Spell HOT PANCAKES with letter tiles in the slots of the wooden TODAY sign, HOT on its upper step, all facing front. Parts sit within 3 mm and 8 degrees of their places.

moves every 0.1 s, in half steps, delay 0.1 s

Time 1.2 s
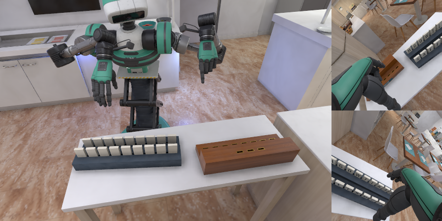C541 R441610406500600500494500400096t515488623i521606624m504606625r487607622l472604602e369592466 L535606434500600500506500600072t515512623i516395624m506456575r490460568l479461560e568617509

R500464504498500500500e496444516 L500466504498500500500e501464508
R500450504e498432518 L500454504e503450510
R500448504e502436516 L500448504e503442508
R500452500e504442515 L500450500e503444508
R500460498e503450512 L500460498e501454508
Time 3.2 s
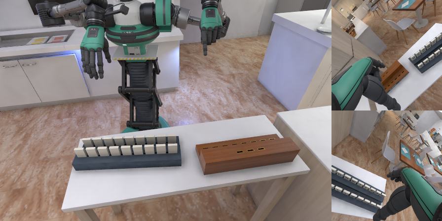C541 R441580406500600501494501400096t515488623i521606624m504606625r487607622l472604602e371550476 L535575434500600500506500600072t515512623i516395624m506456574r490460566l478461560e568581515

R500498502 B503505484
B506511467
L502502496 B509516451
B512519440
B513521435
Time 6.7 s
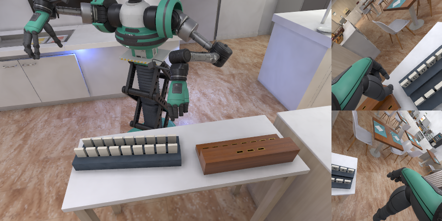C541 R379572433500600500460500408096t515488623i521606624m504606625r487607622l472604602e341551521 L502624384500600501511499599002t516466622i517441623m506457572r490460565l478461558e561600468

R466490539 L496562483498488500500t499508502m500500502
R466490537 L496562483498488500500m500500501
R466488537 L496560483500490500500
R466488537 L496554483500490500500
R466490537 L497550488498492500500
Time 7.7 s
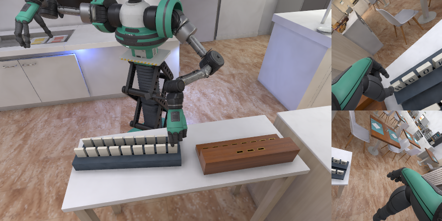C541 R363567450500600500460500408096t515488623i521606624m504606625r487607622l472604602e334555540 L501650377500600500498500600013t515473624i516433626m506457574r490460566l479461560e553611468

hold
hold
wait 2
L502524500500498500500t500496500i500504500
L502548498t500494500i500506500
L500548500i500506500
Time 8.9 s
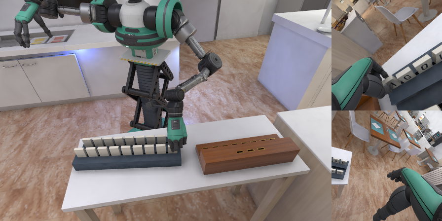C541 R362567450500600500460500408096t515488623i521606624m504606625r487607622l472604602e334555541 L501660376500600500497500600002t515467625i516443627m506457574r490460566l479461560e551614470

L500486500t501490497i501508496m500500497r500500498l500500498
L502466500t502484495i502509495r500500497l501500497
L508440499498498500500m500500497r500500497
L518422498t501485496i502513496m500500497r500500497l501499497
L543420497500498500500i502514496m500500497r500500497
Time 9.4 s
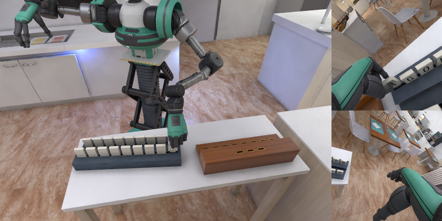C541 R362567450500600500460500408096t515488623i521606624m504606625r487607622l472604602e334555541 L502653376500600500496500600001t515466624i517444626m506457572r490460564l479461557e552612469

L569430495502496500500
L591446494t502487496m500500497r500500497l500500498
L605462493500496500500
L611476494500496500500m500500497r500499497l500499498
L613486494500496498500
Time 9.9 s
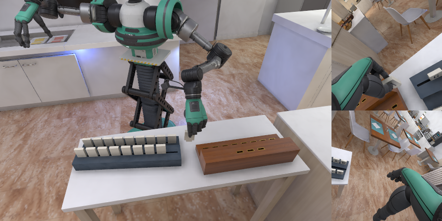C541 R362567450500600500460500408096t515488623i521606624m504606625r487607622l472604602e334555541 L521636375500600500494500600000t515465625i517444626m506456567r490460560l479460554e563602472

L613494494500496498500m500500497r500499498l500499498
L613498494500496500500
L613500494500496500500
L615500494500494498500m500499499r500499499l500499499
L613502494
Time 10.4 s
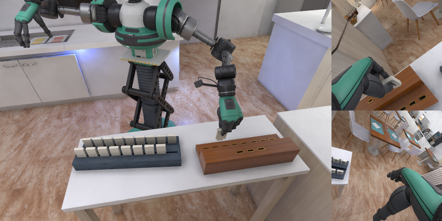C541 R362567450500600500460500408096t515488623i521606624m504606625r487607622l472604602e334555541 L551634374500600500490500600000t515465625i517444626m506456564r490459557l478459552e568599480

L613502494500496498500
L613504494500496498500t503487496m500499499r499499499
L609508494500496500500
L597520496500496500500
L579532496
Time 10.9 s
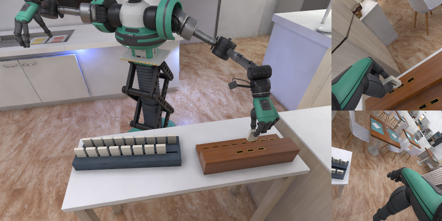C541 R362567450500600500460500408096t515488623i521606624m504606625r487607622l472604602e334555541 L582635372500600500487500599001t515465625i517444626m506455563r490458556l478458551e569597479

L547536497500498498500
L518530498
L504518500
hold
hold
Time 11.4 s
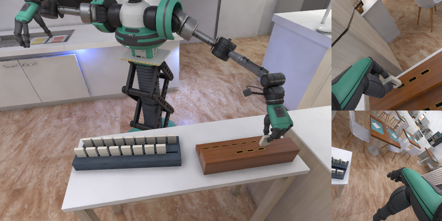C541 R362567450500600500460500408096t515488623i521606624m504606625r487607622l472604602e334555541 L593643371500600500485500599001t516465625i517444626m506455562r490458556l478458551e567597476

hold
L498502500498500500500
L496506502496498498500
L496508504494496497500
L496506504494496499500e504506517
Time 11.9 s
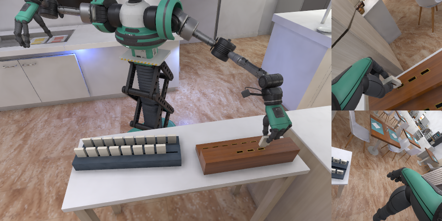C541 R362567450500600500460500408096t515488623i521606624m504606625r487607622l472604602e334555541 L593644371501600498484502599001t516465625i517444626m506455562r490458556l478458551e567598477

L496506504494496499500
L498508504494496499500
L498510502494498499500
L498510500
L498510500
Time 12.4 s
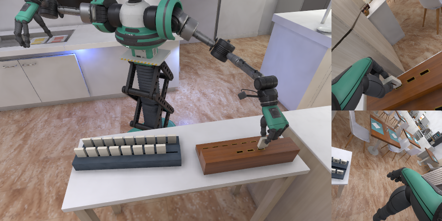C541 R362567450500600500460500408096t515488623i521606624m504606625r487607622l472604602e334555541 L592646372502600493481508598001t516465625i517444626m506455562r490458556l478458551e568601481

L500510502
L500510502
L500510500
L500510500
L500510500
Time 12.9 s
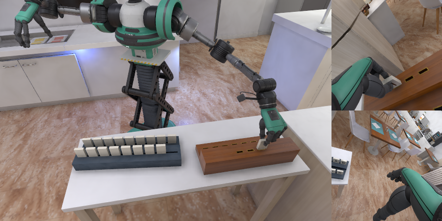C541 R362567450500600500460500408096t515488623i521606624m504606625r487607622l472604602e334555541 L592650372502600493481507598001t516465625i517444626m506455562r490458556l478458551e567602481

L500508500
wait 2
Lt502493498i501507497
L500502500t500501500i500501500
Li500499500
L500502500t500502500i500499500
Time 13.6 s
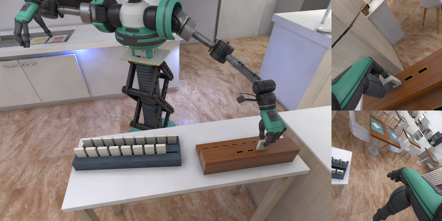C541 R362567450500600500460500408096t515488623i521606624m504606625r487607622l472604602e334555541 L592651372502600493481508598003t515467625i517443627m506455562r490458556l478458551e567602481

Lt500502500i500498500
Lt500503500i500497500
Lt500507500i499490499m500501504r500500503l501502502
Lm500500505r500501504l500501503
Lt500503500i499494499m500502508r500502507l501502506
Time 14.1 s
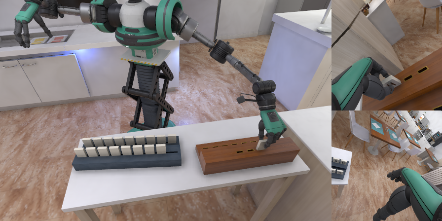C541 R362567450500600500460500408096t515488623i521606624m504606625r487607622l472604602e334555541 L592651372502600493481507598013t515473625i516435626m506455566r490458558l478459553e567602481

Li499498500m500500504l500501504
Li499500500m500499503r500500504
Lm500500502r500500502l500500502
Lm500500502r500500502
L500498500i500501500m500500502r500500502
Lm500500502r500500502l501500501
L500496500m500500502
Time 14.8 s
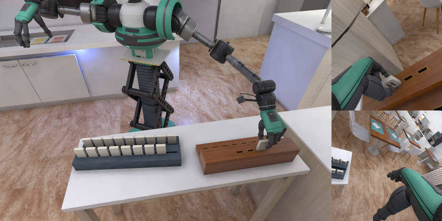C541 R362567450500600500460500408096t515488623i521606624m504606625r487607622l472604602e334555541 L592651372502600493481507598014t515474625i515433626m506456572r490459565l478460558e567602481

L500490500
L500478500m500500501l500501501
L494468501
L484464502
L462474502m500500501
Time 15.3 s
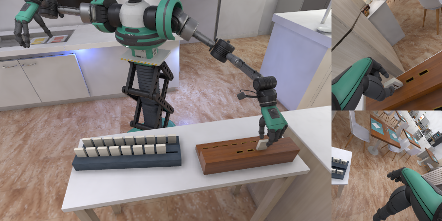C541 R362567450500600500460500408096t515488623i521606624m504606625r487607622l472604602e334555541 L591646372502600493482508598014t515474625i515433626m506456574r490460566l478461560e568601481

L436488501502502500500
L413500503502504500500
L399504503502504500500
L393508503502504502500e496508502
L391506502502506502500
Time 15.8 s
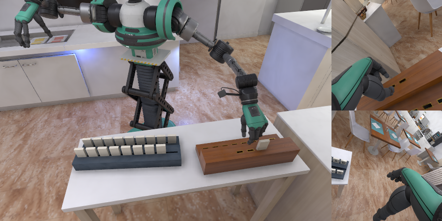C541 R362567450500600500460500408096t515488623i521606624m504606625r487607622l472604602e334555541 L567644373502600494484506599014t515474625i515433626m506456574r490460566l478461560e567604484

L391504504502506502500
L393506505504504502500
L393506503504504502500
L391504502502506500500
L391504502502506500500e481508472
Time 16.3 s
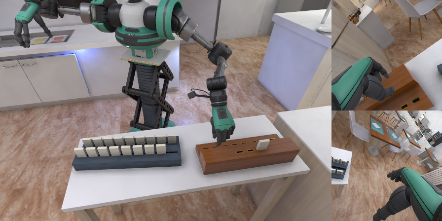C541 R362567450500600500460500408096t515488623i521606624m504606625r487607622l472604602e334555541 L538646374501600496489504599014t515474625i515433626m506456574r490460566l478461560e564606480

L393506503502504502500e475512467
L393506503502504502500
L391506504502506500500
L391504502502506500500
L391504502502506502500
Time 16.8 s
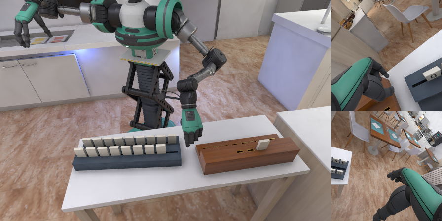C541 R362567450500600500460500408096t515488623i521606624m504606625r487607622l472604602e334555541 L512648374501600498492502600014t515474625i515433626m506456574r490460566l478461560e557610472

L391504504502506502500
L393504505
L399506503502504500500
L409508502
L431510503
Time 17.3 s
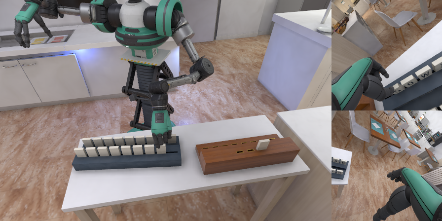C541 R362567450500600500460500408096t515488623i521606624m504606625r487607622l472604602e334555541 L484650375501600500496500600014t515474625i515433626m506456574r490460566l478461560e540618463

L459514504
L482514502
hold
hold
L502500500500502500500
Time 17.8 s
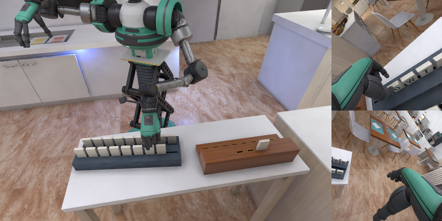C541 R362567450500600500460500408096t515488623i521606624m504606625r487607622l472604602e334555541 L476652376500600500496500600014t515474625i515433626m506456574r490460566l478461560e532620461

L500500500
hold
L500510502t500494500i500506500
L502530502500500502500
L502540502t500494500i501507500
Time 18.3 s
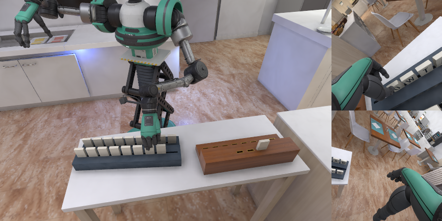C541 R362567450500600500460500408096t515488623i521606624m504606625r487607622l472604602e334555541 L476654376500600500497500600010t515471625i515436626m506456574r490460566l478461560e533620461

L502532502t500499500i501507500
L502520502i501506500
Li500507500
Li501507499
Lt500494498i501505498m500500499r500500499
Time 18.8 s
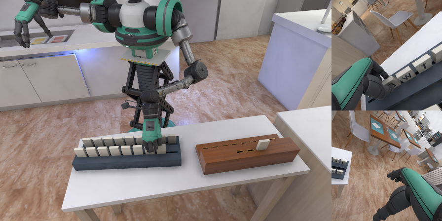C541 R362567450500600500460500408096t515488623i521606624m504606625r487607622l472604602e334555541 L476660376500600500497500600004t515469625i516444627m506456574r490460566l478461560e533622464

L500492500t500488497i501507497m500500497r500500497l501499498
L500476498t501484495i501509496
L500452498t501486496m500500497r500500497l501499497
L500428500500498500500i502513495m500500497r500500497e506480481
L506410501m500500497l501500498
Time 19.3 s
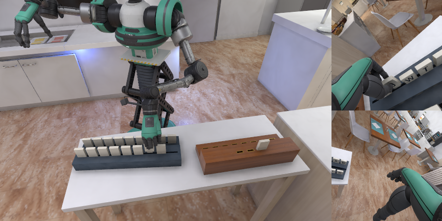C541 R362567450500600500460500408096t515488623i521606624m504606625r487607622l472604602e334555541 L476653376500600500497500600001t515466624i516444626m506456571r490460563l479460557e533621462

L518402498500498500500m500500497r500500497l500500498
L541414496500496500500
L569434495500496500500m500500497r500499497l500500498
L591462494500496500500
L605486493498496500500t502488497m500500497r500499497l500499498
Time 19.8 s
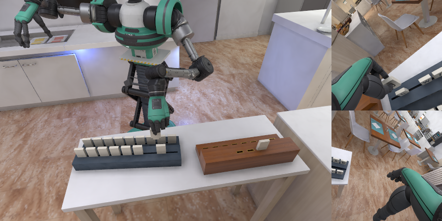C541 R362567450500600500460500408096t515488623i521606624m504606625r487607622l472604602e334555541 L487632375499600500494500600001t515467624i516445626m507456567r490459559l479460554e538614459

L611500494
L611504494500496500500m500500497r500499498l500499498
L611504494
L612506492500496498500
L612506492498496498500
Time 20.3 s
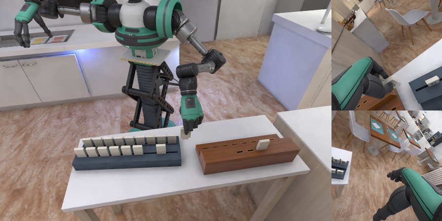C541 R362567450500600500460500408096t515488623i521606624m504606625r487607622l472604602e334555541 L517632374499600499491501600001t515467625i516445626m507456563r490458556l478459551e555609468

L611504494498494500500
L613506494
L613506494500496498500
L611506494500496498500
L609504494498496498500
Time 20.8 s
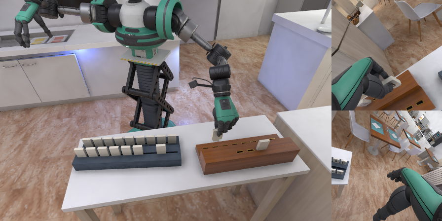C541 R362567450500600500460500408096t515488623i521606624m504606625r487607622l472604602e334555541 L547633372500600498487502599001t515467625i516445626m507456563r490458556l478459551e563606477

L609508494498496498500
L609516496500496498500
L599526495500496500500
L583538495498496500500
L557542496
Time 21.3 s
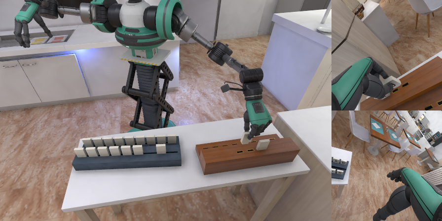C541 R362567450500600500460500408096t515488623i521606624m504606625r487607622l472604602e334555541 L575638370500600497484503599001t515467625i516445626m507456563r490458556l478459551e565604478

L526538499
L506524501500500498500
L500510502
hold
hold
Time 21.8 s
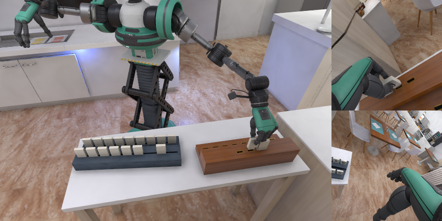C541 R362567450500600500460500408096t515488623i521606624m504606625r487607622l472604602e334555541 L581645370501600497484503599001t515467625i516445626m507456563r490458556l478459551e564605478

hold
L500502500
L500506502498498500500
L502508504496498502500
L502510504
L500510502
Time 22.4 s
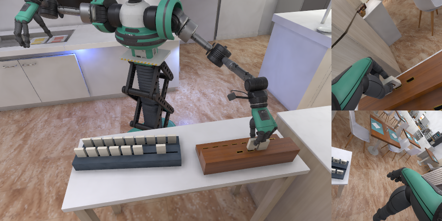C541 R362567450500600500460500408096t515488623i521606624m504606625r487607622l472604602e334555541 L581646370500600495483505598001t515467625i516445626m507456563r490458556l478459551e563606479

L500510500
L500510500
L498510500
L500510500
L500510500
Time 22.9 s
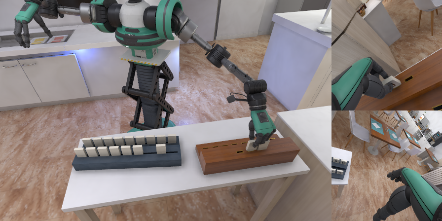C541 R362567450500600500460500408096t515488623i521606624m504606625r487607622l472604602e334555541 L581649370500600495483505598001t515467625i516445626m507456563r490458556l478459551e563608480

L500508500
L500504500
hold
hold
Lt502489497i502510496m500499500r500499499l500499500
Lt501496499i501504499
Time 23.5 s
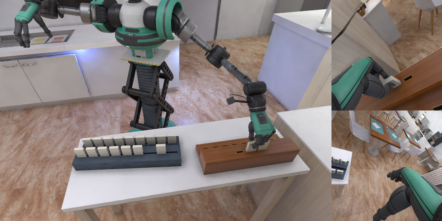C541 R362567450500600500460500408096t515488623i521606624m504606625r487607622l472604602e334555541 L581651370500600495483505598001t515467625i516445626m507456563r490458556l478459551e562608479

L500500500t500501500i500499500m500501500r500501500l500501500
Lm500501500r500501501l500501500
Lt500502500i500499500
Lt500502500i500498500
Lt500504500i499495500
Lt500507500i499490500m500500502r500500503l501502502
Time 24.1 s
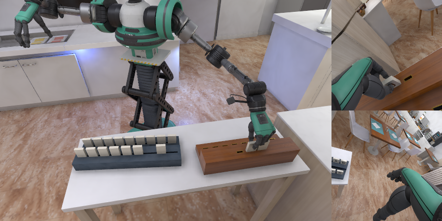C541 R362567450500600500460500408096t515488623i521606624m504606625r487607622l472604602e334555541 L581651370500600495483505598005t515469625i516443626m507456563r490458557l478459551e562608479

Lt500504500m500501507r500501504l501501505
Lt500501500m500501506r500501507l501501504
Ll501500503
Lm500500502r500501504l500500502
Li500501499m500500502r500500502l500500502
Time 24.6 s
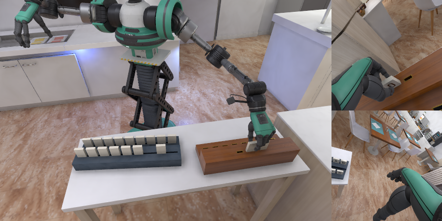C541 R362567450500600500460500408096t515488623i521606624m504606625r487607622l472604602e334555541 L581651370500600495483505598014t515474625i515433626m507457569r490459563l479461556e562608479

Lr500500502
Lm500500502l500500502
L500498502m500500502
L500496502m499500502
L500486500m499500502l501500501
L500472500m500499502
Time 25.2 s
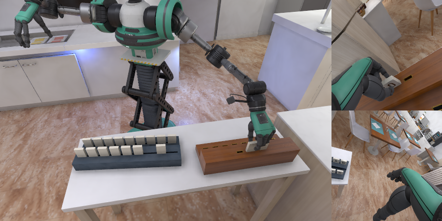C541 R362567450500600500460500408096t515488623i521606624m504606625r487607622l472604602e334555541 L581650370500600495483505598013t515473625i515433625m506457572r490460566l478461559e563608480

L492454499
L478442500m500499501
L449448503
L421466504502502500500e504498504
L401484503e500502502
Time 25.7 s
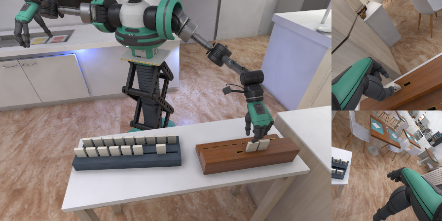C541 R362567450500600500460500408096t515488623i521606624m504606625r487607622l472604602e334555541 L573638371500600495483505598014t515473625i515433625m506457574r490460566l479461559e564606480

L389494504502504500500
L385498504
L387498504502504500500
L387498504502504502500
L385498506502504502500
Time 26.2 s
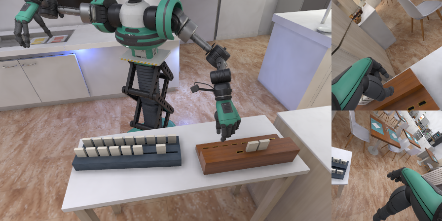C541 R362567450500600500460500408096t515488623i521606624m504606625r487607622l472604602e334555541 L543637372501600497486503599014t515473625i515433625m506456574r490460566l479461559e562608478

L385500506500506500500
L387498504500506500500
L387498504
L387498504502504502500
L387500504
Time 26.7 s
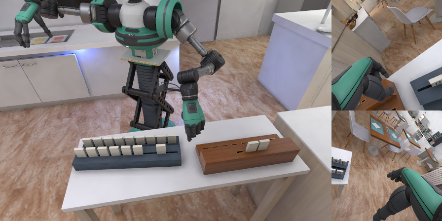C541 R362567450500600500460500408096t515488623i521606624m504606625r487607622l472604602e334555541 L513637373500600497489503599014t515473625i515433625m506456574r490460566l479461559e554611470

L385498506502504500500
L385498506502506500500
L387500504
L387504504500504500500
L387508506500504500500
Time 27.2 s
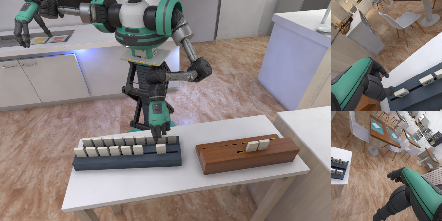C541 R362567450500600500460500408096t515488623i521606624m504606625r487607622l472604602e334555541 L482638374500600499493501600014t515473625i515433625m506456574r490460566l479461559e537617460

L391516506500504500500e428506476
L393526507500504500500e429504482
L409542504
L431554505500502502500
L459552504
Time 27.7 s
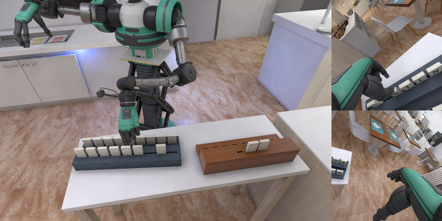C541 R362567450500600500460500408096t515488623i521606624m504606625r487607622l472604602e334555541 L453647375501600500496500600014t515473625i515433625m506456574r490460566l479461559e515619454

L484540502
L496522500500502500500
hold
hold
hold
L502500500
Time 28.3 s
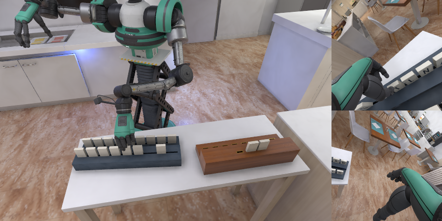C541 R362567450500600500460500408096t515488623i521606624m504606625r487607622l472604602e334555541 L451652375500600500497500600014t515473625i515433625m506456574r490460566l479461559e513621455

L502508500t500494499i500503500
L502526502500498502500i500504500
L502540502t500494500
L502536502i500504500
L500522500t500503500i500504500
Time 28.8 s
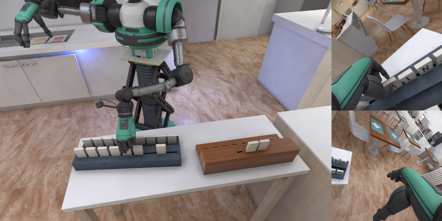C541 R362567450500600500460500408096t515488623i521606624m504606625r487607622l472604602e334555541 L451659375500600500496500600006t515468624i516437625m506456574r490460566l479461559e513622457

L500508500i500504500
Lt500503500i500504500
Li500504500
L500494500i500504500
L500480500i500505500
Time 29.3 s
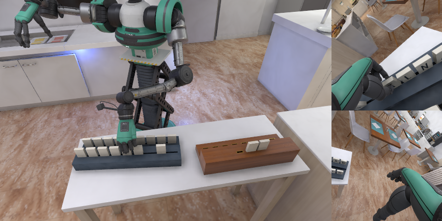C541 R362567450500600500460500408096t515488623i521606624m504606625r487607622l472604602e334555541 L451660375500600500496500600006t515471624i516443625m506456574r490460566l479461559e513623457

L500460500i500505500
L500434500i501505500
L504414498t501494499i501504498
L516404500500498500500t501489497i501507496m500500497r500500497l500500498e509474475
L534410498500496500500t502485496i502509495
